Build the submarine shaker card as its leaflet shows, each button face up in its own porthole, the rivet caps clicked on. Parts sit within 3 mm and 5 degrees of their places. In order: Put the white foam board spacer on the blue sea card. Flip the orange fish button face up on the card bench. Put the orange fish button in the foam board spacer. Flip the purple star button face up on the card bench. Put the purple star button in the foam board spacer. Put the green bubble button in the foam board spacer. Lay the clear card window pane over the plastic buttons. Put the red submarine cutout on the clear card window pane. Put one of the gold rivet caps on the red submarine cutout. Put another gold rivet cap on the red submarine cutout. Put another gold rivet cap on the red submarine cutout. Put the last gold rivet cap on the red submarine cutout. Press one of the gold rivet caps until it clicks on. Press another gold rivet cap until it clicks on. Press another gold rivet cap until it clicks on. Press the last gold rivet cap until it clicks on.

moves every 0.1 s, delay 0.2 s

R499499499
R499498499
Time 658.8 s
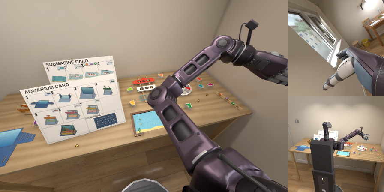C546 R608539319599512502502501400081t513490603i518589604m503590605r489590602l476588586e515572316

R499493498e500494500
R499487498e500488500
R499481498e500482500
R499477499e501479501
R499475499e501477501
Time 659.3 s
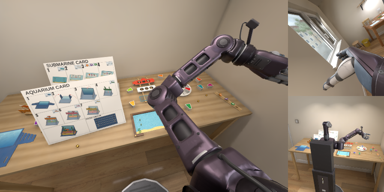C546 R608539319599512502502501400081t513490603i518589604m503590605r489590602l476588586e515572316

R499476499e501477501
R499479498e500480500
R499479498e500481500
R499480499e501481500
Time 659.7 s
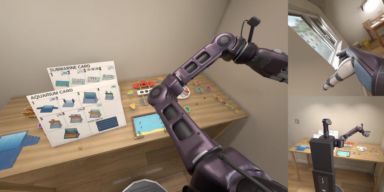C546 R608537319599513502502501400081t513490603i518589604m503590605r489590602l476588586e515571316

R499479499e501480500
R499480499e500480500
R499480498e500480500
R499479498e500480500
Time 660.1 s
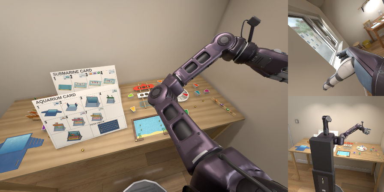C546 R608537319599513502502501400081t513490603i518589604m503590605r489590602l476588586e516571316

R499480498e500481500
R499481499e500482500
R499482499e500482500
R499481499e501482500
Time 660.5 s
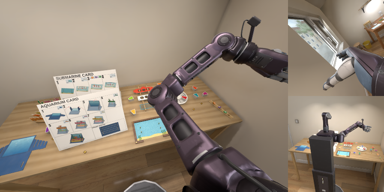C546 R608537319599512502502501400081t513490603i518589604m503590605r489590602l476588586e515571316

R499480498e501481500
R499479498e500480500
R499480498e500481500
R498481499e500481500
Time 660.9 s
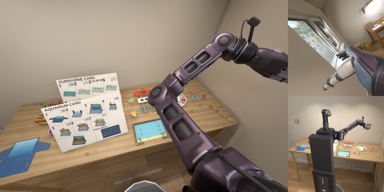C546 R608537319599513502502501400081t513490603i518589604m503590605r489590602l476588586e516571316

R499483499e500483499
R499488499e500487499
hold
hold
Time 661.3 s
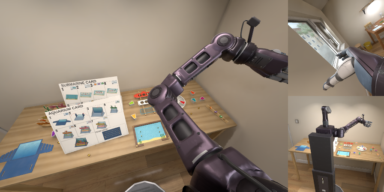C546 R608538319599513502502501400081t513490603i518589604m503590605r489590602l476588586e515572316

hold
hold
hold
B500498502
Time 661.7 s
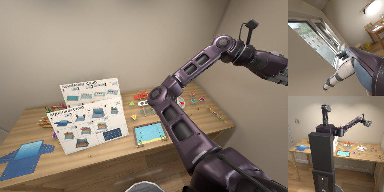C546 R608539319599513502502501400081t513490603i518589604m503590605r489590602l476588586e515572316

B501493506
B503484513
B506475521
B508467528
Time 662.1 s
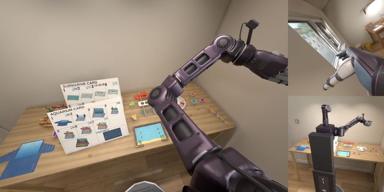C545 R608538319599512502502501400081t513490603i518589604m503590605r489590602l476588586e516572316

B509460533
B510454538
B512449543
B513445547
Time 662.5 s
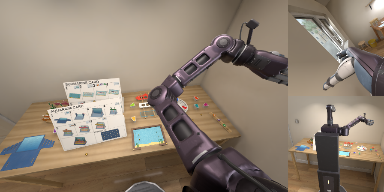C546 R608539319599512502502501400081t513490603i518589604m503590605r489590602l476588586e515572315

B514442550
B515439552
B515438552
B515439551
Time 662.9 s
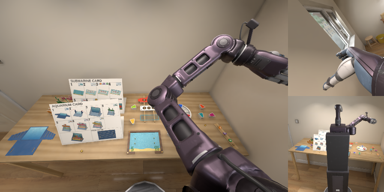C545 R608539319599513502502501400081t513490603i518589604m503590605r489590602l476588586e514572314

B514442549
B513444547
B512448544
B511453540
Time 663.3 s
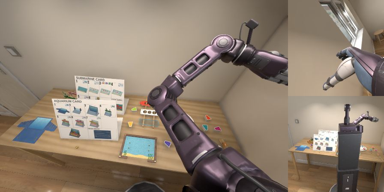C546 R608539319599513502502501400081t513490603i518589604m503590605r489590602l476588586e513572314

B509460535
B507466529
B505474522
B504482514
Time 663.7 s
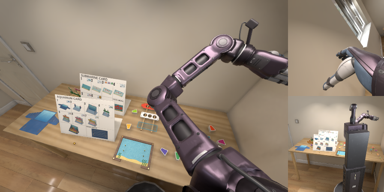C546 R607539319599513502502501400081t513490603i518589604m503590605r489590602l476588586e514572314

B502491507
hold
hold
hold
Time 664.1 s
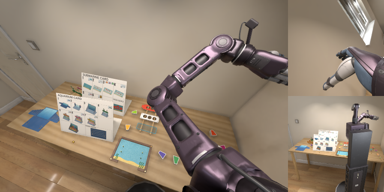C546 R607539319599513502502501400081t513490603i518589604m503590605r489590602l476588586e514572315

hold
hold
hold
hold
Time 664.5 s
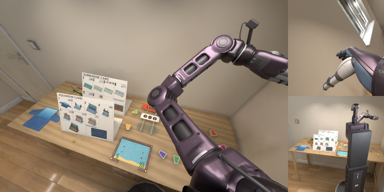C546 R608539319599512502502501400081t513490603i518589604m503590605r489590602l476588586e515572316

hold
hold
R500498499500500499500
R502496499499500496500
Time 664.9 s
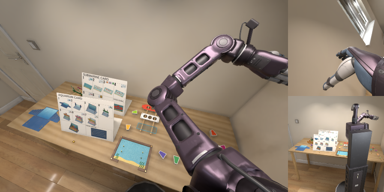C546 R608539319599512502502501400081t513490603i518589604m503590605r489590602l476588586e515572316

R503492500497500492500e510511500
R504487501495499488500e516518499
R504483504494499484500e521524497
R502480507492498480500e526529495
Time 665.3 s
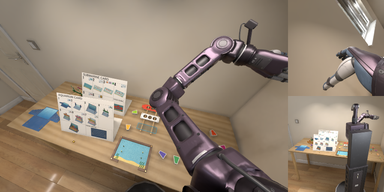C546 R609536320600505501502498400081t513490603i518589604m503590605r489590602l476588586e517574316

R499477512489496476500e530534491
R494476518486494473500e535537487
R487477526484492470500e540539482
R478482535480489467500e545540476
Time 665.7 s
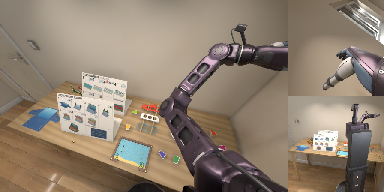C546 R610527324597476507503484401081t513490603i518589604m503590605r489590602l476588586e527586313

R468492545476487465500e548539469
R459507553471484464500e551535463
R450526561466481464500e555531457
R444551564461479465500e558524452
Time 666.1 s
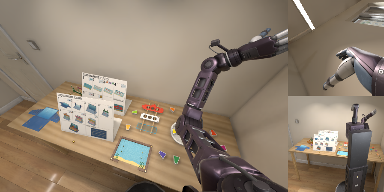C546 R599520342573441534504453412081t513490603i518589604m503590605r489590602l476588586e544601304

R440580562457477465500e559516448
R441611553451476467500e559507446
R446642535446475469500e557497446
R443661520439469478500e544492457
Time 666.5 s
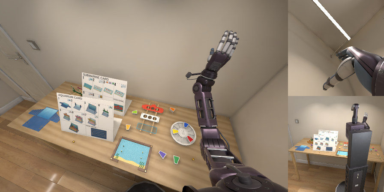C546 R574546370526451583491413452081t513490603i518589604m503590605r489590602l476588586e567612285

R438640513440467496500e517495483
R433604512445472512500e494501506
R433580511449479518500e483504517
R439568505452487518500
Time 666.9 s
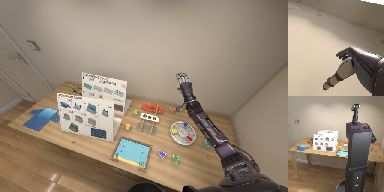C545 R548607380479527594478405522081t513490603i518589604m503590605r489590602l476588586e581611270

R448560499454495516500
R455552494458500514500e481501519
R463546492462504510500e484498519
R472538493467509507500e485497518
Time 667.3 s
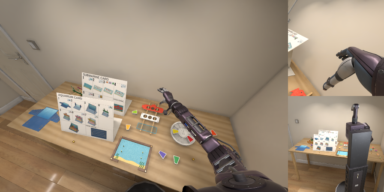C546 R525637379454570555492436576081t513490603i518589604m503590605r489590602l476588586e574613276

R478532492471511505500e485498515
R484526492475513503500e487497513
R488521492480513501500e488497512
R492516494484512500500e490498510
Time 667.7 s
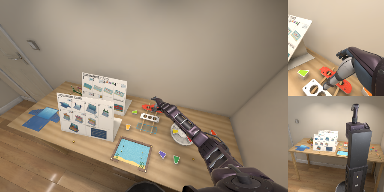C546 R514654375451584525508476597081t513490603i518589604m503590605r489590602l476588586e567613283

R494512496488510500500e491498508
R496508497492508499500e494498506
R498504498495506499500e496498504
hold
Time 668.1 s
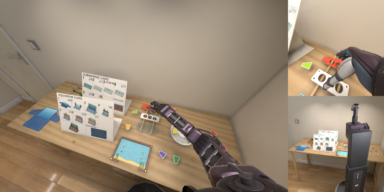C546 R511661373454587514524497597081t513490603i518589604m503590605r489590602l476588586e562612288

R499500499499501500500
hold
R499499499
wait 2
Ri499500500m500489500r500496501
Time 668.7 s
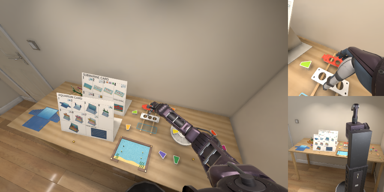C546 R511662373455588513528500596081t513490603i518589604m503590605r489590602l476588586e561612289

Ri497500500m500467492r500476499l501487505
Ri496500500m501453473r501450481l504461502
Ri496500500m502462461r502451459l506447481
Rm502481467r502472457l504461461
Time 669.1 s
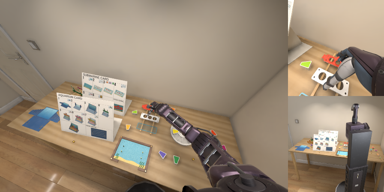C546 R511662373455588513528500596075t513490603i516589604m503565601r489573603l477579590e561612289

Rm501495483
Rl500500483
Rr500501497l501501496
R500504499t500509501i500495501r500500498l501501497
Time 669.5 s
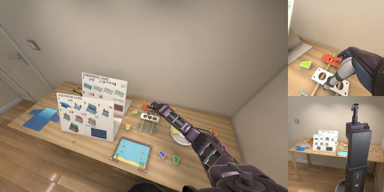C546 R511662373455588513528500596060t513489603i513588604m505537563r491533558l482532554e561612289

R501516498500500501500t500511501
R502529497501501502500t500507501i500495501
R503539496501501503500t500503500i500499499
R503541496501501503500i500501499
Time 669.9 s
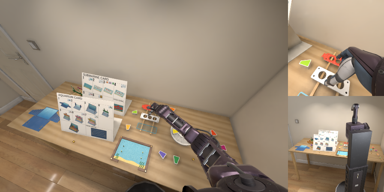C546 R511666373454588513528500596047t513498604i513580606m505537563r491534555l482533550e560612288

R503535497501501502500i500503499
R501525498i500503498
R500518498i500504498
R500512499t500503501i500506499
